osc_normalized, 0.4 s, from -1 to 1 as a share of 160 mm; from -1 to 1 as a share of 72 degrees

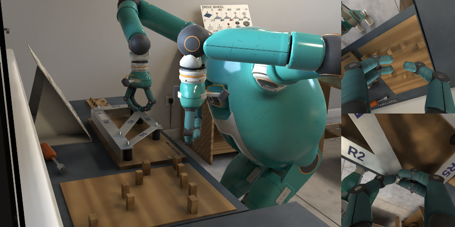R 384 -127 53, 1 0 -100, 56 -83 1, 5, tips 0 -13 130, 12 8 131, -12 9 131. L 430 402 137, 0 -1 -100, 51 86 -1, 19, tips 0 19 129, 12 -18 131, -12 -17 130. Base. Camera 830 1262 504, -36 -88 -30, -93 37 1

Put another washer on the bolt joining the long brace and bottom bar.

[0.000, 0.000, 0.000, 0.000, 0.000, 0.000, 0.75, 0.000, -0.060, 0.020, 0.000, 0.074, 0.012, 0.000, 0.068, 0.012, 0.000, 0.000, 0.000, 0.000, 0.000, 0.000, 0.69, 0.000, 0.000, 0.000, 0.000, 0.000, 0.000, 0.000, 0.000, 0.000, 0.000, 0.000, 0.000]
